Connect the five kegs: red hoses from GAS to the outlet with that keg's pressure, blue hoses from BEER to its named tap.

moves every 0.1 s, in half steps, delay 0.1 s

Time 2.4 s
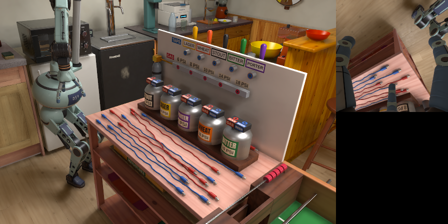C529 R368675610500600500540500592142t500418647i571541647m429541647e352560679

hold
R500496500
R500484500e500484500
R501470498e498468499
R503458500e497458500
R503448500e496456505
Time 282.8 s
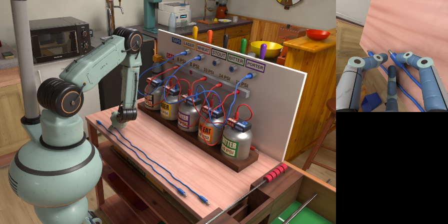C529 R431709592460564566534577446019t500482645i515508645m484509645e460582552

R500516500i502501501
Rm499503502
Ri502505502
Ri502506503m498506503
Rt500501500i502507503m499507503
Rt500505500i497503502m503503502
Ri497502501m504503501
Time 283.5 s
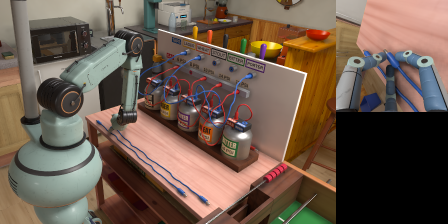C529 R431712591460564566534577446021t500480647i517506645m483505645e461584552

Rt500505500i496502501m505502501
Rt500501499i498503500m502503500
Rt500505497i492500497m508500497
Rt500511494i485496492m515496492
R499506502t500513493i482494490m518494490
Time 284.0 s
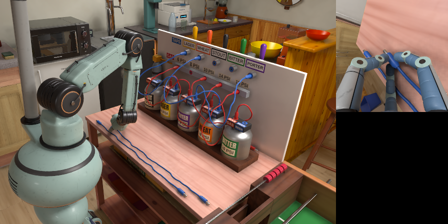C529 R431712591460564566534577446013t500485646i514504645m486503645e461585552

hold
Rm517495491
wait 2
Rt500510495
R500502500
R500496500
R500484500498500499500
R500472500
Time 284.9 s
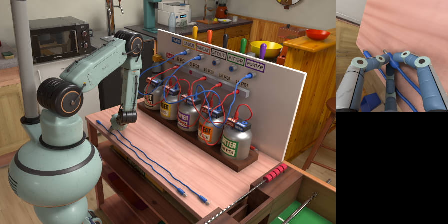C529 R431712591460564566534577446011t500487645i513504644m487503645e461584552

R502458501497496495500
R502444504495492488500m518494490
R502426507491488480500i483494491
R505412509488484474500
R508406512486482473500
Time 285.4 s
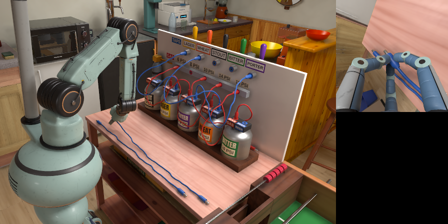C529 R432699592463570561543571445010t500488644i513504645m487503645e454567547

R511408515485480472500i482494490
R513412516485482472500t500508496
R514418517486484473500
R513430516489484475500
R511440515491486480500m518495490
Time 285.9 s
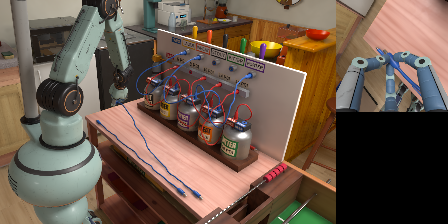C529 R435675596474585545569549446010t500488644i513504645m487503645e437542532

R513446513491488482500
R513448513491490482500
R514446514490488481500
R517444517488488480500
R522436524488486477500
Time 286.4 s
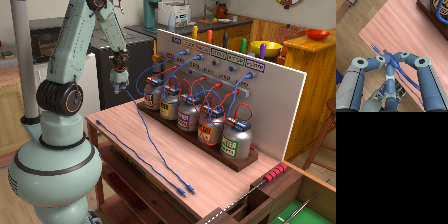C529 R439659600486592536582531452010t500488644i513504645m487504645e430534523

R530428530487484471500
R539426538486482467500
R545430543484482469500
R550438549486482470500
R555448553487482469500
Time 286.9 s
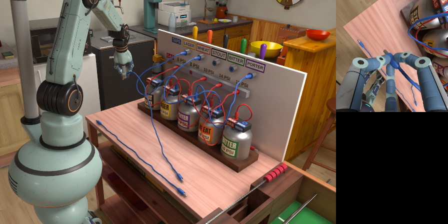C529 R449638610508597523594501466010t500488644i513504645m487504645e425533523

R559460560486482467500
R563470562486482470500m519495489
R566482565486480470500t500507497
R566492565487480469500
R564508564487482469500
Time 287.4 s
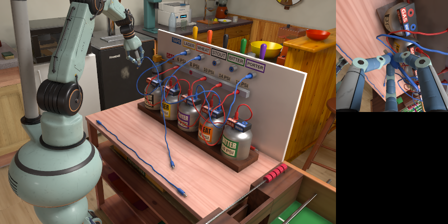C529 R465629625529595515595474483010t500488645i513504645m487504645e427541535

R563524562487482469500i481494489
R556542557487480469500
R551560551487480469500
R540570539487482471500
R527570527491486477500
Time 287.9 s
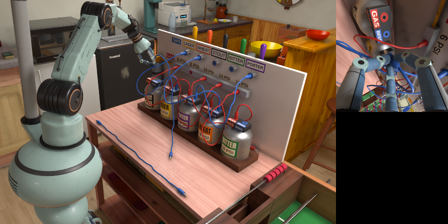C529 R483639642555583510583445506010t500488645i513504645m487504645e430562555

R516558518496490486500
R509544510498494493500t500511494i483493490m518494490
R505526504
R502510501
hold
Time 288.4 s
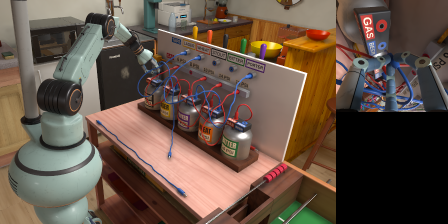C529 R487650645562578511577437513010t500489645i513504645m487504645e431569559

hold
hold
hold
hold
R501508498
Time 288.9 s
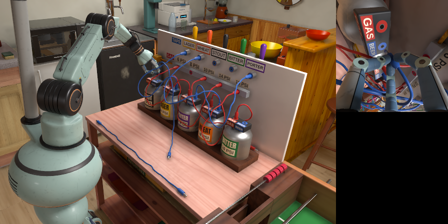C529 R487651645562578511577437513010t500489644i513504645m487504645e431569559

R504514498
R506514499499500502500
R504512501i482493491
R502510501
hold
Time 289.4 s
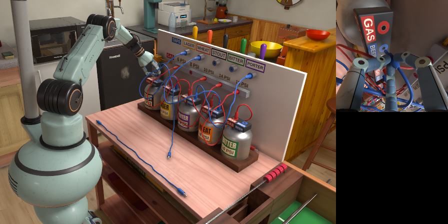C529 R488653645561579510577438514010t500489644i513504645m487504645e432571560

R500506500i482493490
R500510500
R500516500
R498518499
R498520499m518493490
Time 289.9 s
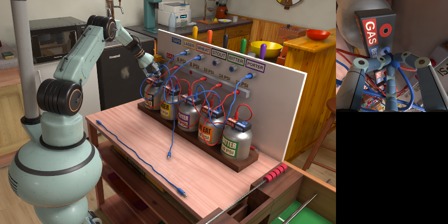C529 R488656645561578511577438513009t500490644i513505645m487504645e432572561

R500522500
R501520498
R501512498
hold
hold
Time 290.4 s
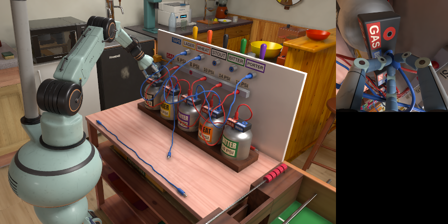C529 R487658645561578511577438513009t500491643i513506645m487505645e432573561

Rt500515492i475487483m526488483
Rt500517489i472485479m529486479
R503516500t500517489i471485479
R503522500t500517489
R501526498
R501530498
R503532500
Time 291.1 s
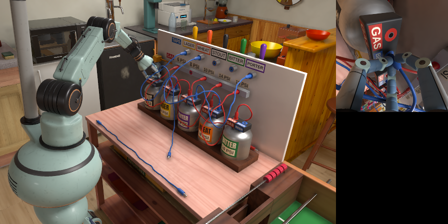C529 R487659645562578511577437513007t500494642i513507645m487506645e432573561

hold
Rt500514491m529483478
hold
hold
hold
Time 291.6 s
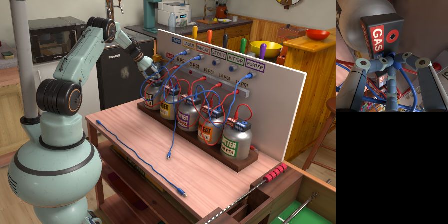C529 R487660645562578511577437513007t500495642i513508645m487507645e432574562

hold
hold
hold
hold
R500510500t500513491i472484479m528484479
R497500497t500505496i481489487m519489487
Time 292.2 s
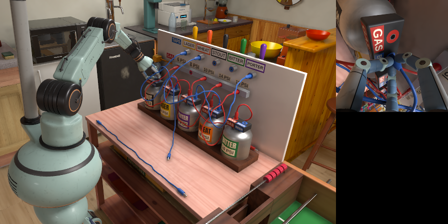C529 R487660645562578511577437513007t500495642i513507645m487507645e432574562

R496498499t500490502i497499497m503499497
R494498498t500481504i508506501m491506501
R487492494t500480505i510507501m490508501
R478482489499500502500t500487503i509506501m489507502
R472472477497498503500i505503501m492505502
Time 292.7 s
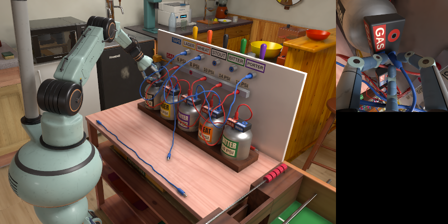C529 R485658644561579510577438514031t500477646i520512646m480512646e430571560

R468464463496496505500i501500500m495503501
R465458442492492509500t500501500
R463456422487488513500t500501500i499499500m499500500
R469458409484486516500m502498500
R476464404482484519500m503498499
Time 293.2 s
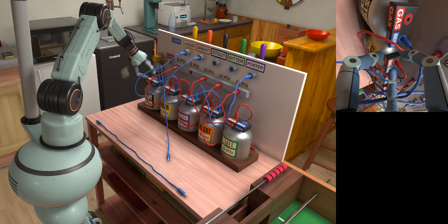C529 R477649632556583510580444522039t500474647i523513646m474515647e428555550

R481470404480484517500
R485472402480484517500m502499500
R489474400479484519500m501499500
R489476400481484520500
R492480397481484520500
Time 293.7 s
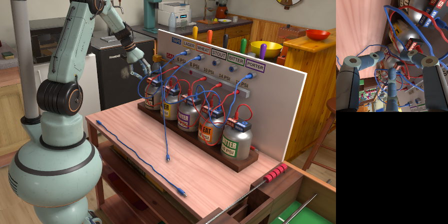C529 R471639603539592502582464545036t500474647i523513646m477513647e427535527

R494482398480484517500
R495484400480484517500
R496488398479484519500
R500494396479484519500
R500502396482484519500
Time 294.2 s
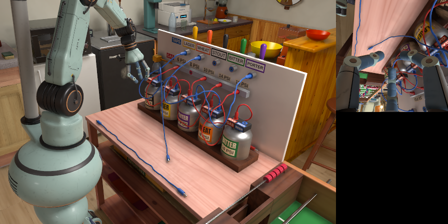C529 R469635577526596493578484560036t500474647i523513646m477513647e426529513

R504510399482484519500
R506520399479484519500
R510532404479484519500
R513544412480484517500
R520558420480482517500
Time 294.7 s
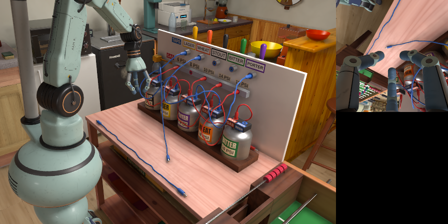C529 R470639550511597479568508573036t500474647i523513646m477513647e426526503

R523570428482482516500
R527580442482484516500
R529584456483484517500
R533590467483482517500
R536594473482482516500
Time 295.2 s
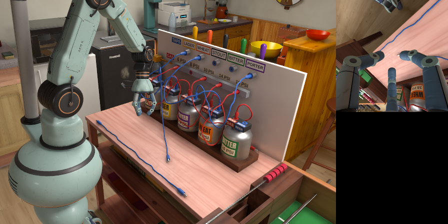C529 R477659531500593464553531579036t500474647i523513646m477513647e440532512

R541592479482484516500
R546590486483484517500
R551588495483482517500
R556586505483482514500
R562580516483482514500
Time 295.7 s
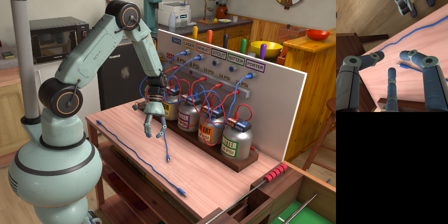C529 R488684525492585448533552579036t500474647i523513646m477513647e462554528

R566574524484484516500
R561558527487486513500
R551542527490488509500
R535526524493492505500
R524518518
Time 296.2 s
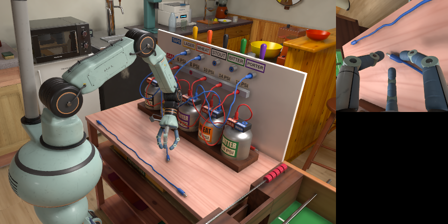C529 R505702531489575435513566574036t500474647i523513646m477513647e475584539

R514508509500498500500
hold
R500500500
hold
hold
R498502493496490499500t500505500i496498500m504498500
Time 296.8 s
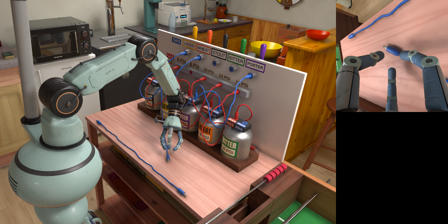C529 R507704533489574434512567574036t500474647i523513646m477513647e476587539

R493504486490480499500
R490506484487476500500i496498500m504498500
R491506482487474500500t500507497i491495496m509495496
R491506482487474500500t500501500i499500500m501499500
R493508484487478500500i500500501
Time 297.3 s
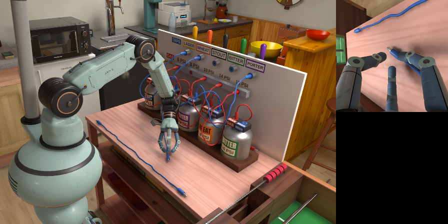C529 R506705529503568427498573568020t500482645i516509645m484509645e472587543

R495512491493486499500
R498516496m499501501
R500520500t500499500
R502524501
R500524500
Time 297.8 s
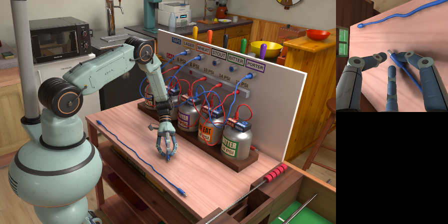C529 R505709527510565424493576564025t500480646i517510647m482510647e472590545

R500520500
R500514500
R500510497i500505501
Ri501506501m499506501
Ri502507502m499507502
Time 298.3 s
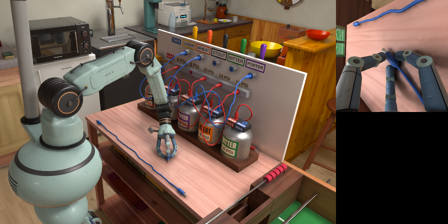C529 R505712527510565424493576564022t500479646i517505645m483505645e472593546

R501506496499500502500t500504501i496504502m504504502
Rt500504500m504503501
R501508496t500505500i495503501m504502501
Rt500502499i497503500m503503500
Rt500507497i491500496m509500497
Rt500512494i484496492m516496492
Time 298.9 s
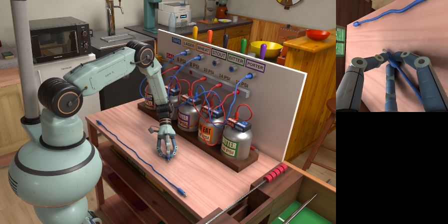C529 R505712527509564424492577564015t500483647i515503646m485504646e473594546

Rt500514493i481494490m518494490
Ri482495490
hold
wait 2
R500498500
R498492499
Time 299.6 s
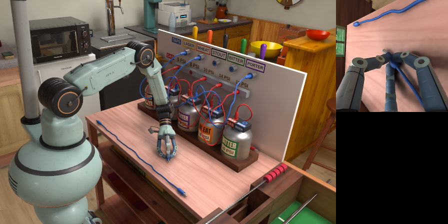C529 R505712527509564424492577564011t500486645i513503645m487503645e473594546

R492484501
R482474500500498500500t500509495m518494490
R471460504497490500500i482494490
R461446509496484502500
R452432517493476502500
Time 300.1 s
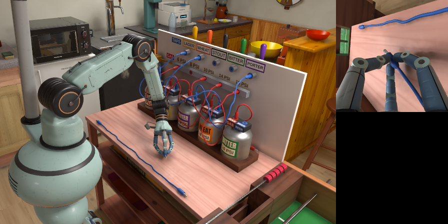C529 R499703528514563424488577562010t500488645i513503645m487504645e467584547

R447418523489468504500m518495490
R448412532489464504500
R454412537489466504500
R458412541487466503500
R463412545487464503500
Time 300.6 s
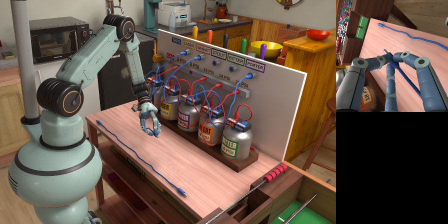C529 R488682536535558426469582549010t500488645i513504645m487504645e452568549

R465414549487464503500t500508496m519494490
R466414550489466504500
R471414551489466504500
R475414552487464503500m519494489
R476414553487464503500
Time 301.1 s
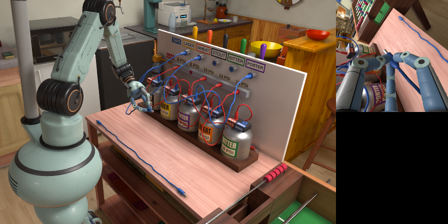C529 R479658550558552437453584527010t500488645i513504645m487504645e434552545

R484414554489464504500
R492412553489464504500
R501412552487464503500i481495489
R516414550487464503500
R533416545490464502500
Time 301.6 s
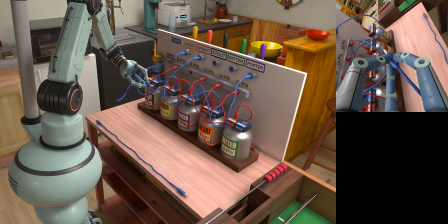C529 R478631566576548457445584497010t500488645i513504645m487504645e423538533

R557428535490466502500
R576440524489464501500
R592458511489464501500
R600474502490462502500t500507496m520494488
R603484498489462504500
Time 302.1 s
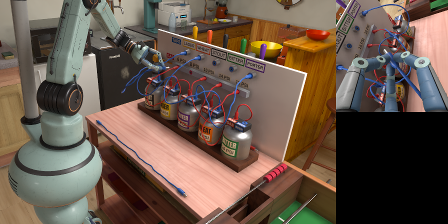C529 R497617573585547477448581473010t500488645i513504645m487504645e425533523

R604488500489464504500
R606490507490464502500m520495489
R604492516490462502500t500507497
R599496528489462504500
R593500541489462504500
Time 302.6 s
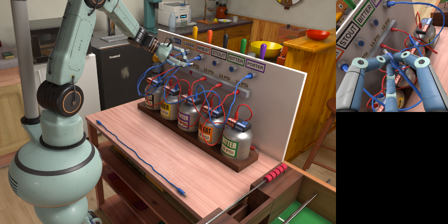C529 R525614576587549502459575448010t500488645i513504645m487504645e433531515

R588508557490462502500i480495489
R577516564492464504500
R565522559493472502500
R553522546496480502500
R539522535499488502500
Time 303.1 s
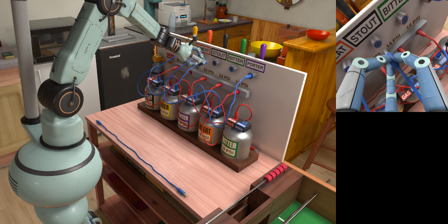C529 R546617592582552523475569432010t500488645i513504645m487504645e444537520

R526520525500494503500
R514512512
R503504503500498500500
hold
hold
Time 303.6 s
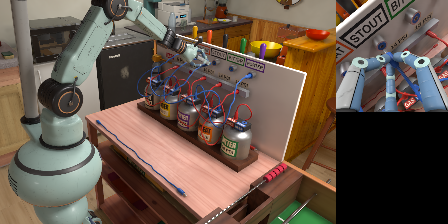C529 R550620596580553527478568430010t500488645i513504645m487504645e449542523

Rt500506497m520495488
R502502501
R503502503
R508504506501502498500
R511504506
R511504506
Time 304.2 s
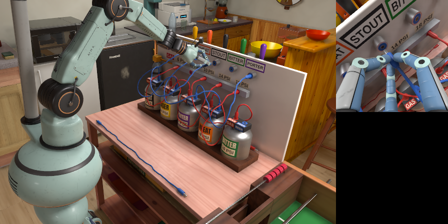C529 R552620597581553527478569431010t500488645i513504645m487504645e450543524

R506502505
R503502503m521495488
R505500504
R508500506
R511500509i480496489
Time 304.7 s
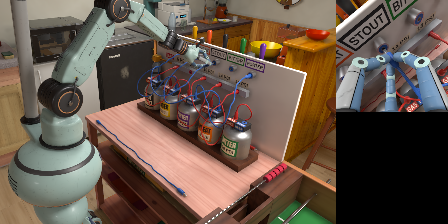C529 R553621598581553527478569431010t500488645i513504645m487504645e452545525

R514498512
R514500512
R514500512t500505498m520495488
R512500510t500504498m520494488
R508500506
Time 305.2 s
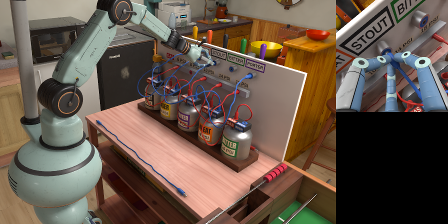C529 R556621601581553526478569431010t500489644i513505645m488506645e453547527

Ri480494489
Rt500503499
Ri478493487m522492487
R506500505t500511494i470488478m530487478
R505498507t500513493i468487476m531487476
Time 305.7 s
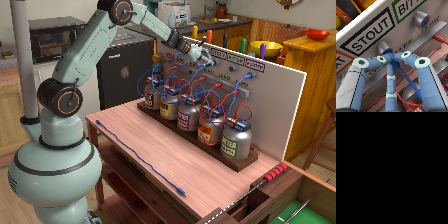C529 R556620601581553526478569431009t500490644i513505645m488506644e453547527

R508498509
R514500512m531487476
R517500514t500510494i469488477m530487477
R520500517i469488478m530487478
R520500517t500515490i472485480m527485481
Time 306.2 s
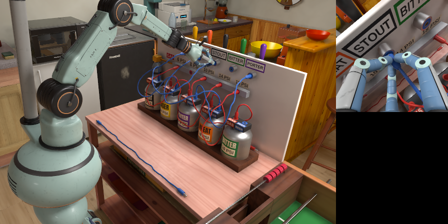C529 R557620602581553526477569431008t500493643i513506645m488507644e454548528

R518502515t500514490
hold
hold
R508502506t500507495i480489488m519488489
R500500500t500501499i495497498m505497498
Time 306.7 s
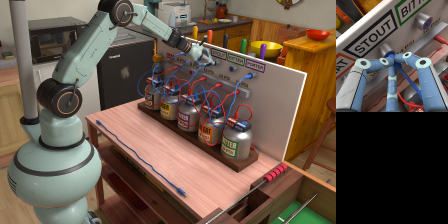C529 R557620602581553526477568431007t500495641i513507645m488508644e454548528

R500500500t500498500i501501500m499501500
Rt500497500i502502500m498502500
Rt500496501i502502500m498502500
R501502498500500497500
R495506493499494489500
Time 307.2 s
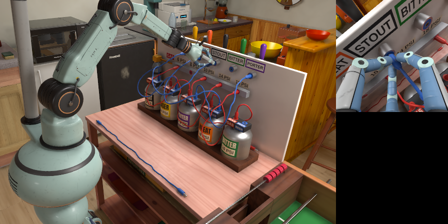C529 R557620602581552527478569431014t500491642i516509645m485510645e453547527

R491508490498488480500
R487508487498486475500t500498500
R486510488498486475500t500497501m501499500
R488510490498486475500
R488510490499486476500
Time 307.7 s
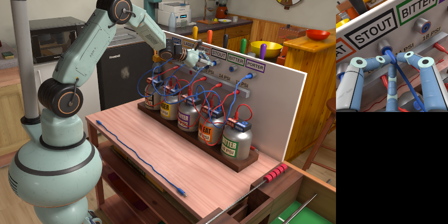C529 R554622598587535535501569428017t500487643i516510646m485510645e453546526

R491506495500490484500t500499500
hold
Rt500496502i501500501m498501501
Rt500494502i502501500m497501501
Rt500499503i497498501m501499502
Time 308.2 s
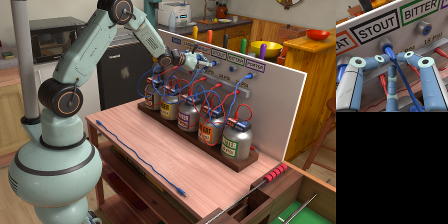C529 R553622598587529539509569428019t500485644i517510646m485510645e453546526

R500500497t500501502
R499502494m503498501
Rt500504500i496497500m504497500
Rt500505500i495497500m505497500
R502498501t500500499m505497500
